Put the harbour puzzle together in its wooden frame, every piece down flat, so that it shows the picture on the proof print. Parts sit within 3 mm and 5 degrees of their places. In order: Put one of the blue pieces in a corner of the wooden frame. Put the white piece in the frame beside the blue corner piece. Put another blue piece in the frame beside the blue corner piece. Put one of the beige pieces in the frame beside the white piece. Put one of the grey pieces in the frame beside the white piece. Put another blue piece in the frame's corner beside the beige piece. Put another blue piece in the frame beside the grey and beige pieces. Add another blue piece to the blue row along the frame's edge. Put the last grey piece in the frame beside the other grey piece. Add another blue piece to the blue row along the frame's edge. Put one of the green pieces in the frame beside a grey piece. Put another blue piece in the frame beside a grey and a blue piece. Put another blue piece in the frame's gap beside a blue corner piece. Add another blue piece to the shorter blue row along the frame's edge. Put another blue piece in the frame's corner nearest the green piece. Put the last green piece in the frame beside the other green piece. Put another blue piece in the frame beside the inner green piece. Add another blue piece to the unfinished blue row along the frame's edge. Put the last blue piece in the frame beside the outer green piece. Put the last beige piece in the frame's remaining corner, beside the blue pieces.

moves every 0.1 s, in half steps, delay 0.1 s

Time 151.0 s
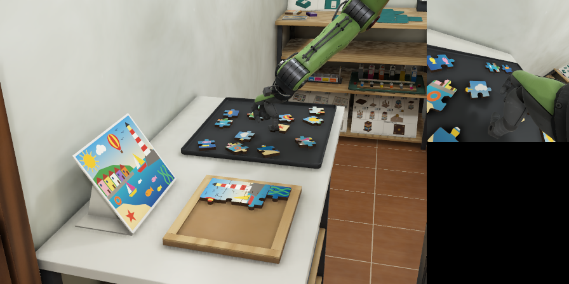C524 R534650610497600504456495590031t515515608i516578608m506544574r490540566e603569620

B500500440
B500500447
R498498499 B500500454
B500500463
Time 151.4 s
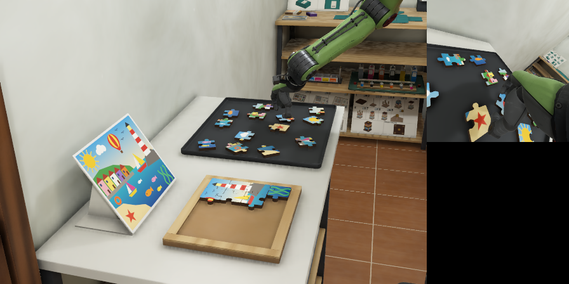C524 R551650635498600504475495597031t515515608i516578608m506544574r490540566e622569631

B500500473
R499500497 B500500483
hold
hold
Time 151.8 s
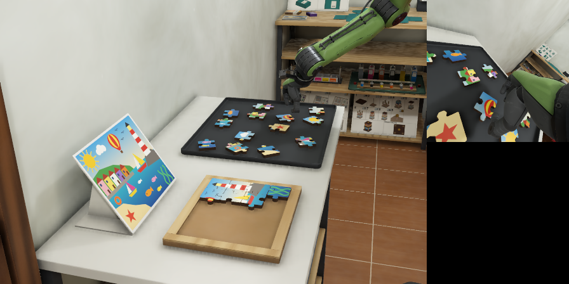C524 R557650642498600504483496598031t515515608i516578608m506544574r490540566e627569633

R498498499
hold
hold
hold
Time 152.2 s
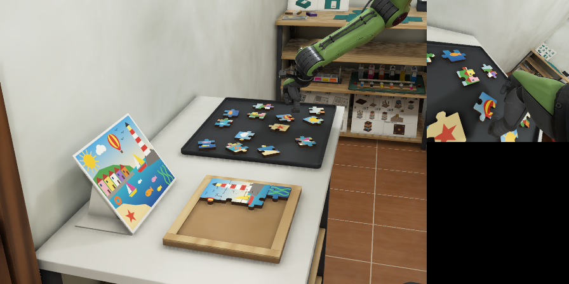C524 R557650642499600504482495598031t515515608i516578608m506544574r490540566e626569633

R502516501498500499500t500498502i500502503
R504534502494500498500
R504534502
R500524500496500498500
